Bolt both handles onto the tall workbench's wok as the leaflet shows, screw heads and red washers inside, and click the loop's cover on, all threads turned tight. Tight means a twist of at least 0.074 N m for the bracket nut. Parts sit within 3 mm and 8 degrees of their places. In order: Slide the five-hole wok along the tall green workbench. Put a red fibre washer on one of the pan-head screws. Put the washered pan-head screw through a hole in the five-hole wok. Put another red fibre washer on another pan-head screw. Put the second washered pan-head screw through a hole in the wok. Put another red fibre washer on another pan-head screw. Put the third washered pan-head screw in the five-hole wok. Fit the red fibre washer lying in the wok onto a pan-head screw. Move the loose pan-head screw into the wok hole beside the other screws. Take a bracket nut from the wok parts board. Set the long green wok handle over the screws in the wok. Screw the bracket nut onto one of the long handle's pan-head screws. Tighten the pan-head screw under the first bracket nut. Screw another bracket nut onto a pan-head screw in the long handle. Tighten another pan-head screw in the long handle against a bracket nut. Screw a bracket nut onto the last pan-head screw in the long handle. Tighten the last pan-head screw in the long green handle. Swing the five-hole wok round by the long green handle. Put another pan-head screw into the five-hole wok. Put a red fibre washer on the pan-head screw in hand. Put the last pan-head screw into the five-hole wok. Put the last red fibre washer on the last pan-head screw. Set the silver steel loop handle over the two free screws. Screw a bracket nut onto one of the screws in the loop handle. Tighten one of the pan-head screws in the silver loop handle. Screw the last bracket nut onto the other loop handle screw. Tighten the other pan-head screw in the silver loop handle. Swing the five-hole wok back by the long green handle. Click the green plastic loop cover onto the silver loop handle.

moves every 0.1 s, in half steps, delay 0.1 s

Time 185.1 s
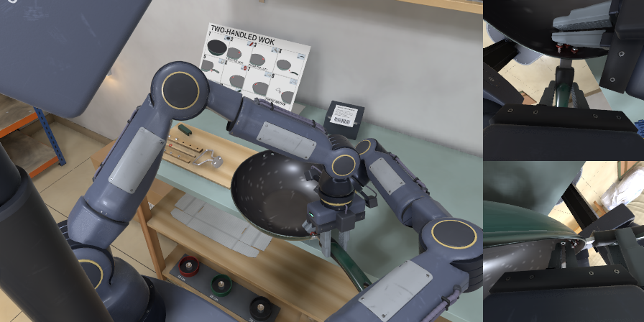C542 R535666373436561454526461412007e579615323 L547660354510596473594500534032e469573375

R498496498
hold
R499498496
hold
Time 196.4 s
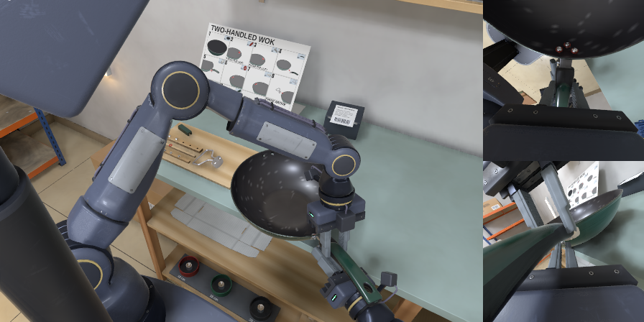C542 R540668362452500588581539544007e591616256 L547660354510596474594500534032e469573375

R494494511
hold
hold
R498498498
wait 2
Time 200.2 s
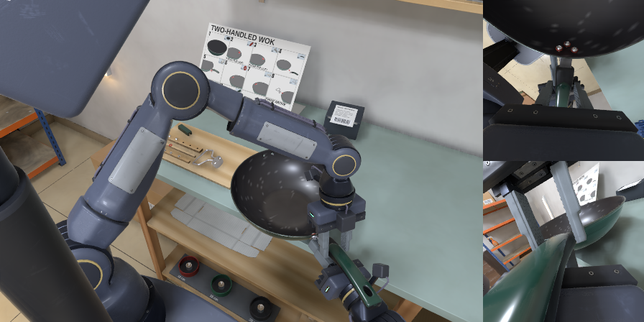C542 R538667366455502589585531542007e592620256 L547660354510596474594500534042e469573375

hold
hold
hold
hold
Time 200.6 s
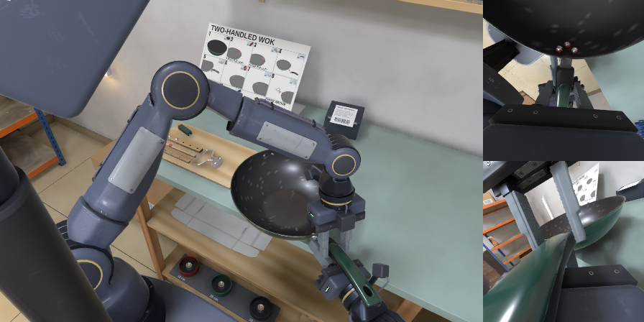C542 R538667366455502589585531542007e592620256 L547660354510596474594500534042e469573375

hold
L495484505
L494468509500498500481
L492458512496492501500
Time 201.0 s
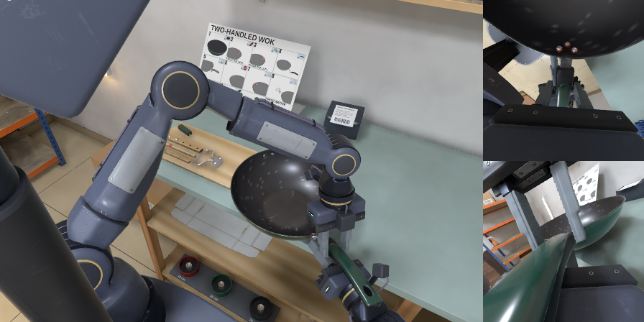C542 R538667366455502589585531542007e592620256 L547659354509596474594500534042e469572375

L490462512492484501500
L490476514487470506500
L490490512481456509500
L490500512478448514500
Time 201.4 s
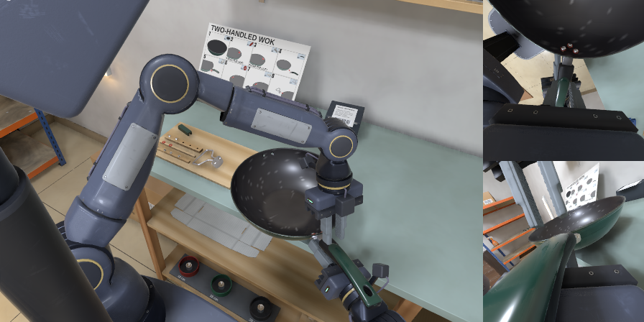C542 R538667366455502589585531542007e592620256 L546652357511595470590504544023e465570376

L488502512476446514500
L488502512475446517500
L488502512473446519500
L490502512473448521500
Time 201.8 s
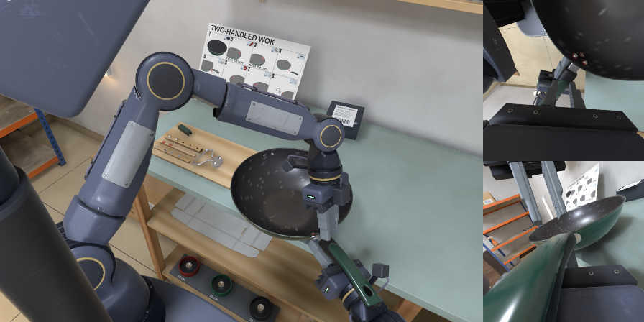C542 R538667366455501589585531542007e592620256 L544652359515590459565522572023e462570379

L490502512471448521500
L488502512472450523500
L488502512472450525500
L488500512470452528500
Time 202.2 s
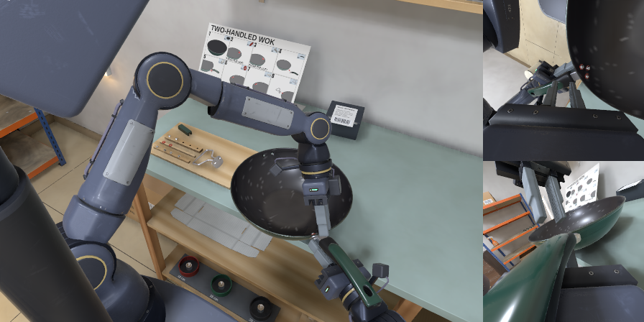C542 R538667366455501589585531542007e592620256 L542653362519583448531545584023e460572382

L488500512470454528500
L488500512471456530500
L490500512471456530492
L490502512469458532500
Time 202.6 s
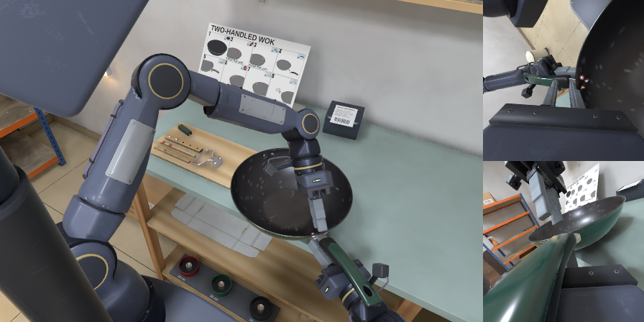C542 R538667366455501589585531542007e592620256 L540653365522576438492565576023e459574385

L490502512470458534500
L492504510468458536500
L495504505468462536500
L495506505466464539500
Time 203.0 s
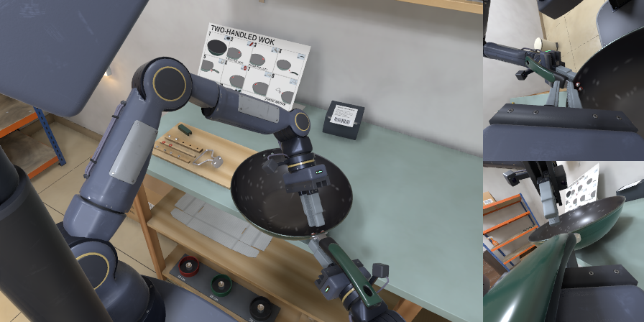C542 R538667366455501589585531542007e592620256 L539654367525566429455572552015e459577388

L497506505468466538500
L497506505468466538500
L495504505467466541500
L495504505465468541500
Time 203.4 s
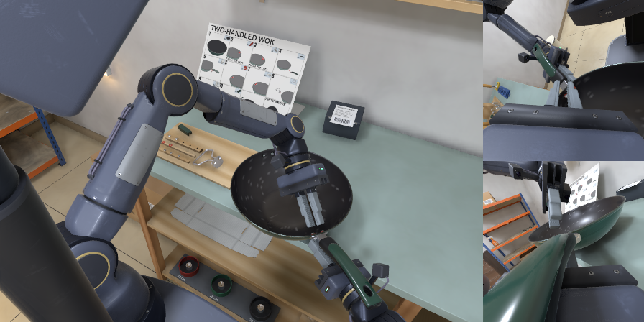C542 R538667366455501589585531542007e592620256 L539655368527556422426565521015e461581390

L495506507465470543500
L495506507465472545500
L495504505465476545500
L495504505465478545500
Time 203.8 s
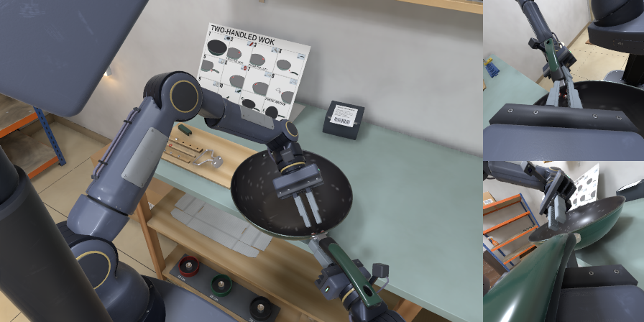C542 R538667366455501589585531542007e592620256 L538657370530544415409540489015e462586392

L497506507465478545500
L495506507466478547500
L495506507466482547500
L497508505467486543500
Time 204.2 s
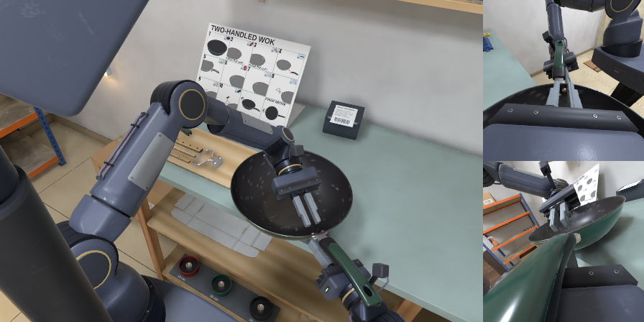C542 R538667366455501589585531542007e592620256 L538658371531532411405504468015e464592394

L498512502472488536500
L498512498484492521500
L497510496494496509500
L497506496
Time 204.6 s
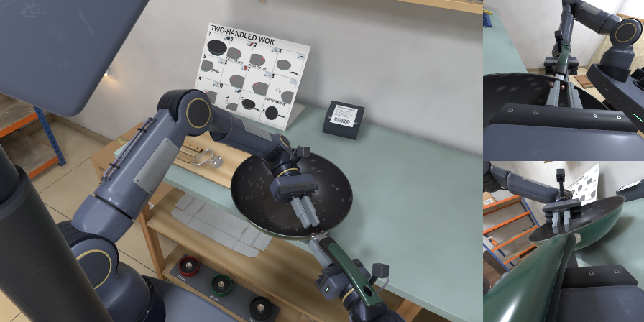C542 R538667366455501589585531542007e592620256 L538660372532522408411474463015e466597396

hold
hold
L498498500500500500500
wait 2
L497502496
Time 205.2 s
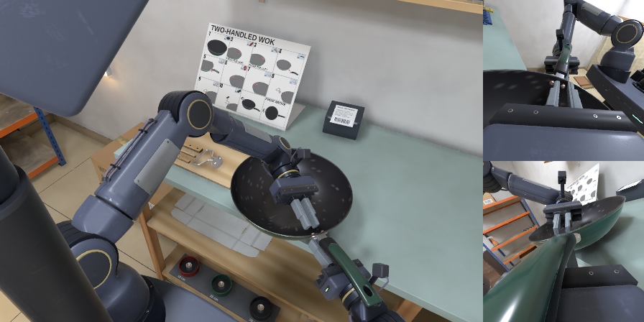C542 R538667366455501589585531542007e592620256 L538661371532522408412472462015e467598396

L499504492
L500504490
L500502490
L500500490
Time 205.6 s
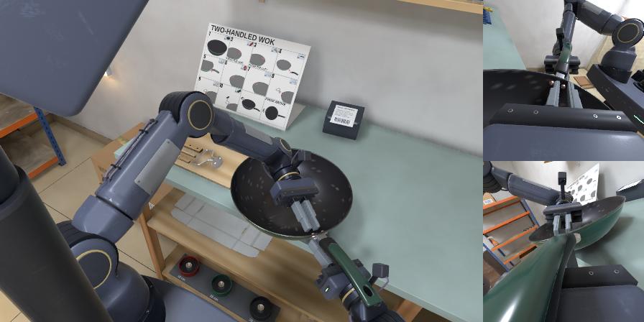C542 R538667366455501589585531542007e592620256 L538662370532522408411473462015e467598396

L501500492
hold
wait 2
L498500498500500500496
L497500496
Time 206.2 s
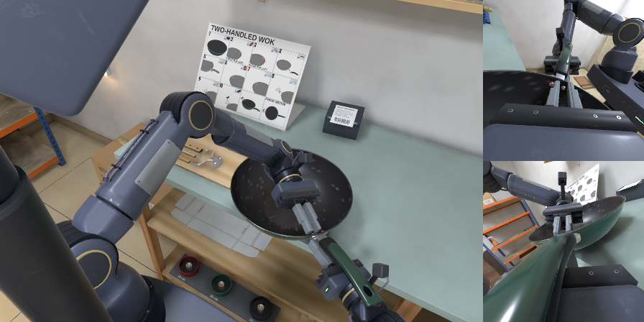C542 R538667366455501589585531542007e592620256 L539663369532522408411473462015e467598396

hold
L497498496
hold
L498498498500500500496
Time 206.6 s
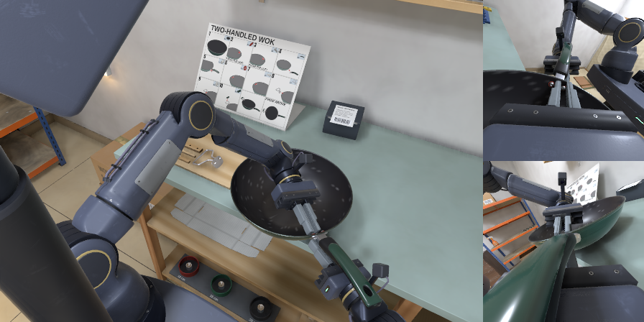C542 R538667366455501589585531542007e592620256 L539663368532522408412472463011e467598396

hold
L498498500503502491500
L496498499513516457500
L491498497524530418497
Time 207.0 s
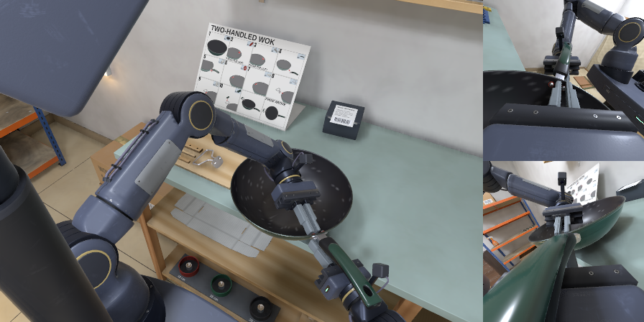C542 R538667366455501589585531542007e592620256 L539663368532522408411474463009e467598396

R496498501 L491500497530540397500
L489500498532542395500
L492502499530540395500
L492502499530540393500
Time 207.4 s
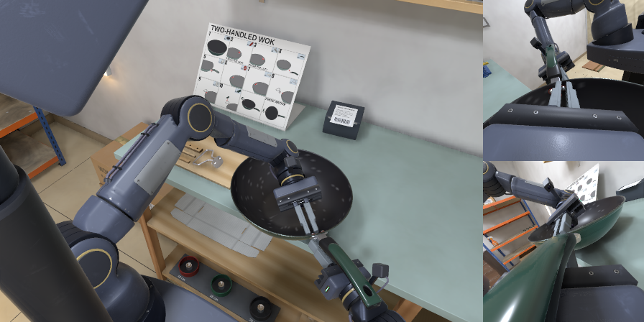C542 R538667366455502589585531542007e592620256 L538663368522523405409539488008e467603398

L492504499530540395500
L494504501532540395500
L494504501532540395500e493500505
L496504501529538401500
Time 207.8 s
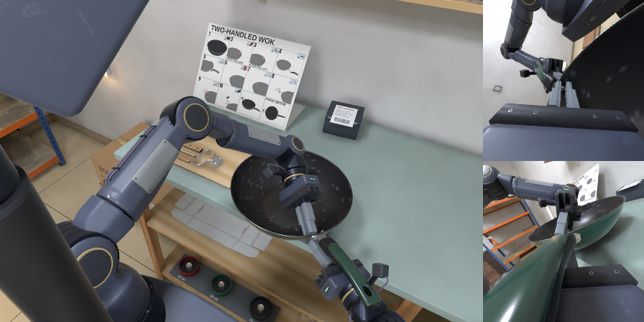C542 R538667366455502589585531542007e592620256 L537664368515531406462589523008e465605400

L496502501519526436500
L498500500507512472500
hold
hold
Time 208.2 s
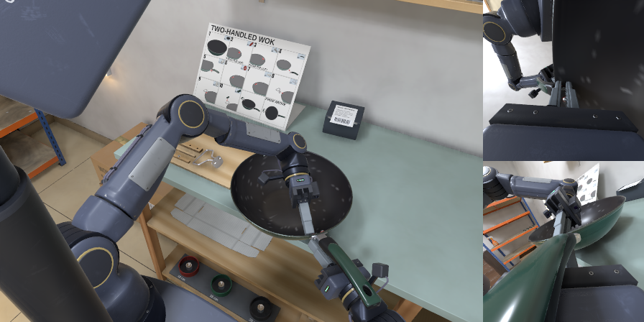C542 R538667366455502589585531542007e592620256 L537665368514538408512591539008e463604400

L498498498500498500505
hold
L496498499500500500500
hold
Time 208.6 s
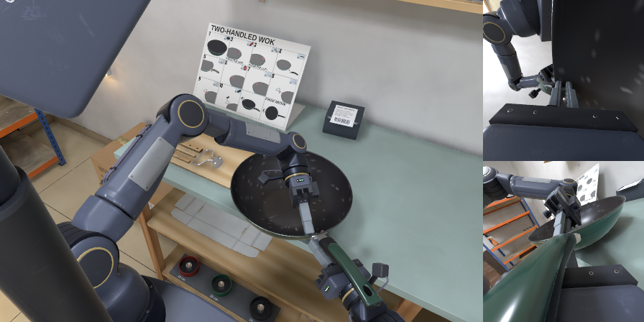C542 R538667366455502589585531542007e592620256 L537665368514538409512591539008e463604401

hold
L498500500
L498498500497498507500
L498496500487484541500
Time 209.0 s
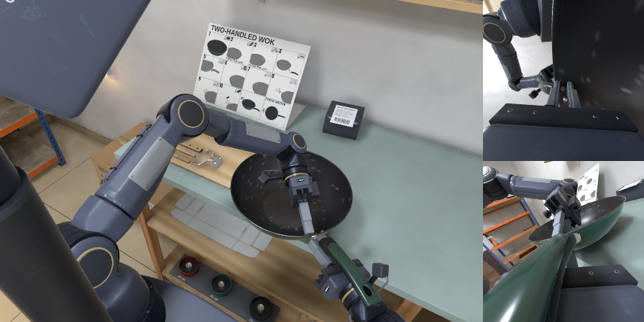C542 R538667366455502589585531542007e592620256 L537665368514538408512591539013e463604400

L498494498478468579500
L498492498470460603500
L500492498468460605500
L500494498468460605500
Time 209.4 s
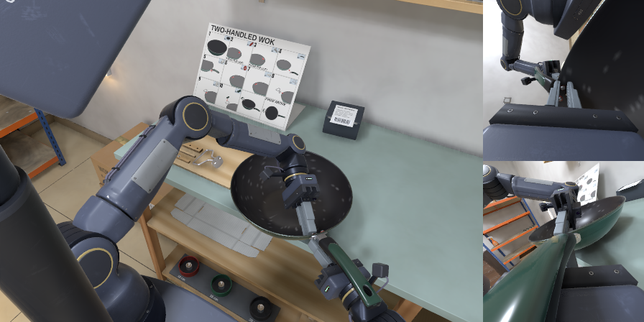C542 R538667366455501589585531542007e592620256 L537664368515531406462590524013e465604399

L502494498468460605500
L502494500468458607500
L504496501468458607500
L504496501470460603500
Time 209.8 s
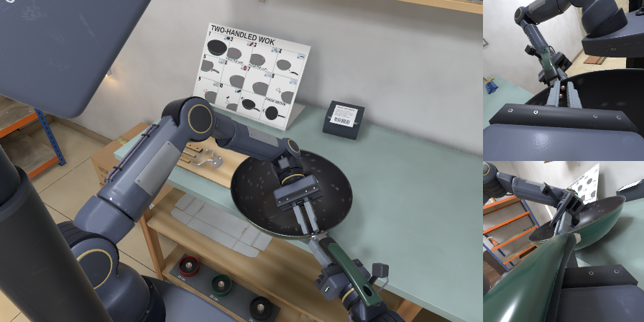C542 R538667366455501589585531542007e592620256 L538663368522523405409539488013e467603398

L504498501471462597493
L502498500481474564500
L498498500492490526500
L498498500499498504500
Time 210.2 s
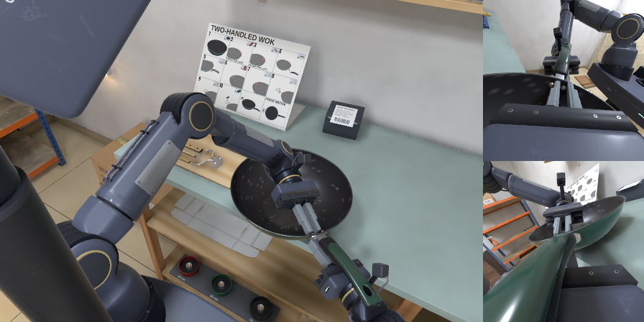C542 R538667366455501589585531542007e592620256 L539663369532522408411475463011e467598396

L497500496503502493500
L495498495513516457500
L493498495524532418500
L491500496530542395500
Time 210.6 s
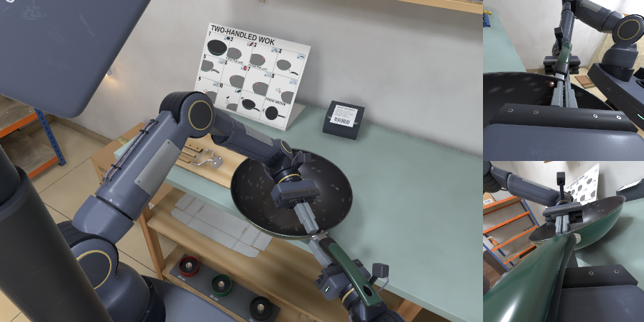C542 R538667366455502589585531542007e592620256 L539663369531522408408483465003e467598396

L491502496532542393500
L491502496533542390500
L493502497533542390500
L493504497533544388500
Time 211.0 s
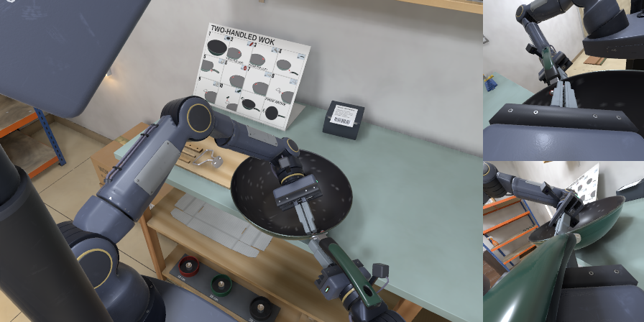C542 R538667366455501589585531542007e592620256 L537663369521524405416554496003e466603398

L493506497532544393500
L496506499531544391500
L496506499529540399500
L496504499521526433500
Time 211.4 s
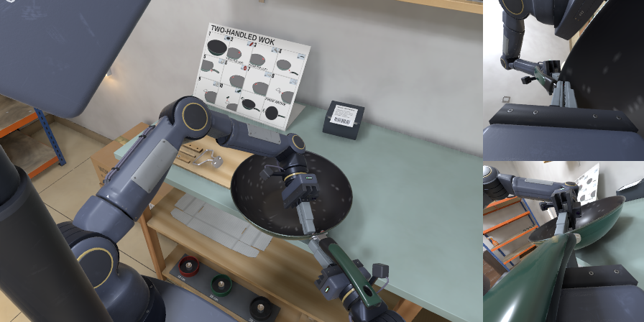C542 R538667366455502589585531542007e592620256 L537664369514534407480593530003e464605400

L497500496509510472500
hold
hold
L498500498
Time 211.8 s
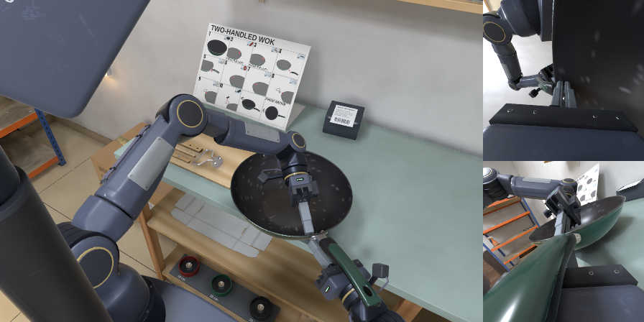C542 R538667366455502589585531542007e592620256 L537664369514538409511591539003e463605401

L498500498500502500511
hold
hold
hold
